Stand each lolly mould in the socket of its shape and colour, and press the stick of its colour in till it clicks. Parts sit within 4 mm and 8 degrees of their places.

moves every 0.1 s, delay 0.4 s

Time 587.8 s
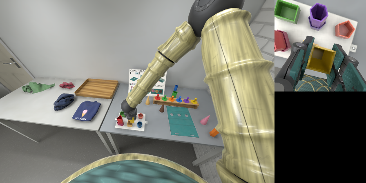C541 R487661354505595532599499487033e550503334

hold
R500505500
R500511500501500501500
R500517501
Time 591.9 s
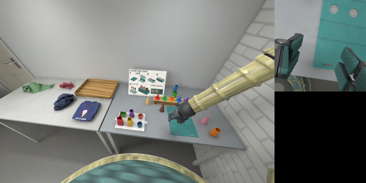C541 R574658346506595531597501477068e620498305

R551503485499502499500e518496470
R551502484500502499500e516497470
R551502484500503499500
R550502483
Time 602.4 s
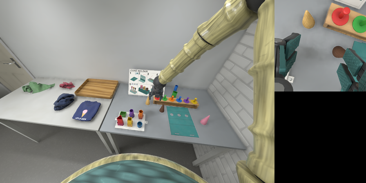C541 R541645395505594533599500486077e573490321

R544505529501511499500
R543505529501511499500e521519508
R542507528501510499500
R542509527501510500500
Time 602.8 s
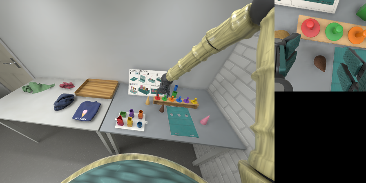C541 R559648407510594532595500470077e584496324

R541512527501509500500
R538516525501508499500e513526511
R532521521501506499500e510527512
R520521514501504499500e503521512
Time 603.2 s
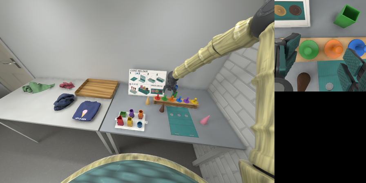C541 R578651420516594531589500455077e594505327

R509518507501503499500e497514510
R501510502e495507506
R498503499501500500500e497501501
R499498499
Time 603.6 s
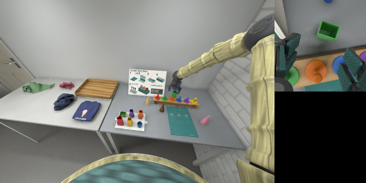C541 R595658430520594529583500444077e601516332

hold
hold
hold
R498500500
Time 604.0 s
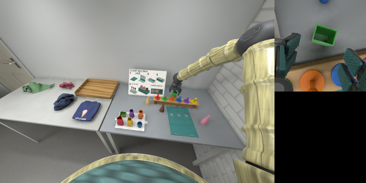C541 R597663432521593529582500442077e601521335

R497500500
hold
hold
hold
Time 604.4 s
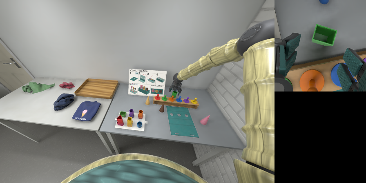C541 R597663432521593530582500442077e600520334

R503504503
R507509508
R511516513500501500500
R514521516
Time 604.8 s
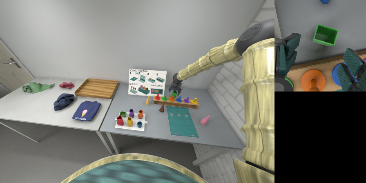C541 R597663432521593530582500442077e600520335

R512521514
R508519510
R505515507
R502510504e503512504
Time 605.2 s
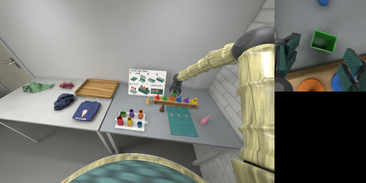C541 R600668436521593529581500441077e601525337

R501505502e502506502
hold
hold
R499499499500500500464
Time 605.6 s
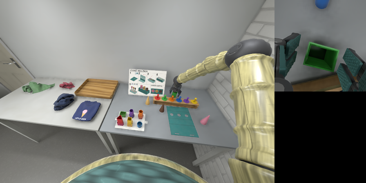C541 R604676440521593529581500441077e603535340

hold
hold
hold
hold
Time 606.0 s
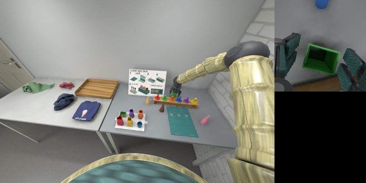C541 R604677441521593529581500441077e603536341

hold
R499498500500500500492
R499490500
R499478500
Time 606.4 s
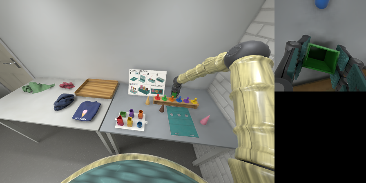C541 R604677441521593529581500441046e603536341

R498463499500499500500e507477487
R494452497500498500500e508471483
R488449494500497500500e505467481
R480451491500497500500e500465481
R470458487499496500500e493466484
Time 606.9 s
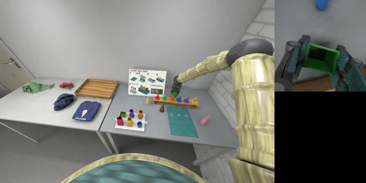C541 R604674440521593529581500441046e603533339

R461466484499496499500e486468487
R455477481500496500500
R451486479500496500500
R450494478499495500500e473480497
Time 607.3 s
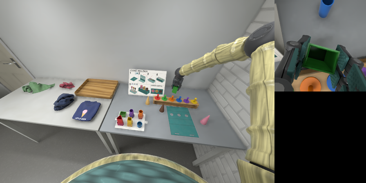C541 R599652438520593531583501445046e605519331

R450498478499495500500e473484498
R449501478499495501500e470486499
R449501478500495500500e468487499
R449501477500495500500
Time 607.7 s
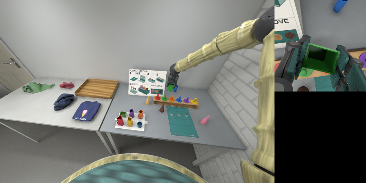C541 R580641430518593532587500450046e596506327

R449502477500495500500
R449502478499495500500e465490499
R449502478499495501500e468492499
R450501478500495501500e467492497
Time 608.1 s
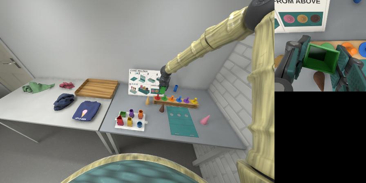C541 R559640420516593533590500457046e582498326

R450501477500495500500e465492496
R449501477499495500500e465494496
R448501478500495500500e465495495
R449502477500495500500e466496495
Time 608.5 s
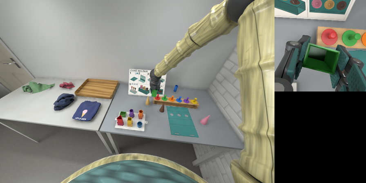C541 R539641412514593534593499463046e566493325

R450502477500495501500
R450501478499495501500
R450502478499495500500e467500494
R450504478500496500500e475504499
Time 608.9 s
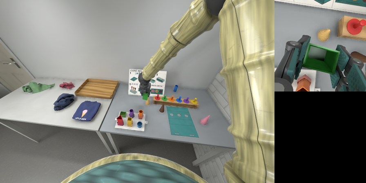C541 R515642401511593535596500471046e550491323

R451508477500496500500e493513510
R453515478500496501500e505523521
R457522481500496501500e508532529
R464530486500496501500e503538531
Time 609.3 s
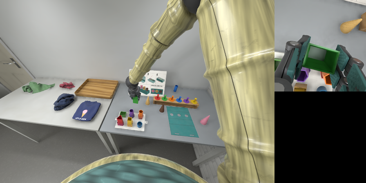C541 R493642391508593535598500478046e534490320

R473536489500497501500e502542531
R485533494500498500500e501535523
R495525497e504526517
R500512499500499501500e506514510
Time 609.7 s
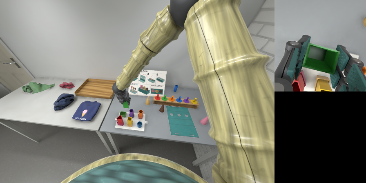C541 R472648382507593536599499483046e533499328

Re504504503
R500500500
hold
R500500500
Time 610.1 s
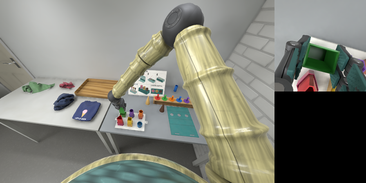C541 R465662378506593536599499487046e534514338

R501504498
R500507497501499501500
R500510498e503509506
R500512499e509517511
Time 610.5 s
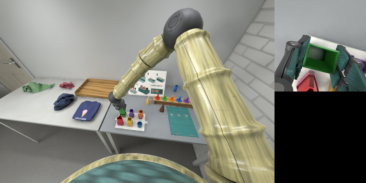C541 R464663378504593536599500487046e534515339

R500515500e512521513
R500516500e508520511
R500514500500500501500e502513507
R499509500e498507503
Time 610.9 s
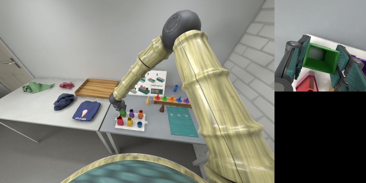C541 R465665378504593537599501488046e534517341

R499504500
hold
hold
hold
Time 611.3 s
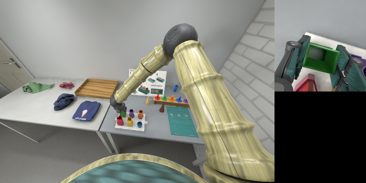C541 R465672378503593536599501488046e537525345

R500500500501500501519
hold
hold
R500500500500500500500
